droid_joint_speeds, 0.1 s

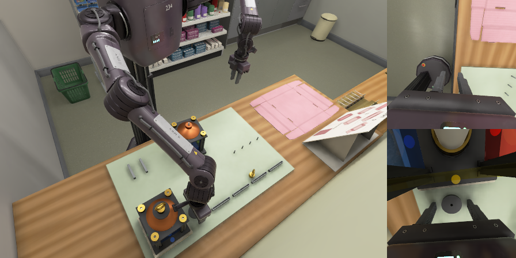R joints 82 26 -127 44 -55 22 -133, 604 -331 25, 0 0 -100, -94 33 1, 75. L joints 116 71 -131 127 -72 -4 -148, 356 296 161, 0 0 -100, 94 -34 0, 29. Torso joints 819. Base. Camera 712 -542 818, -36 51 -78, 77 64 6

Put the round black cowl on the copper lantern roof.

[0.00, 0.00, 0.00, 0.00, 0.00, 0.00, 0.00, 0.57, 0.00, 0.00, 0.00, 0.00, 0.00, 0.00, 0.00, 0.73, 0.000, 0.000, 0.000, 0.00]
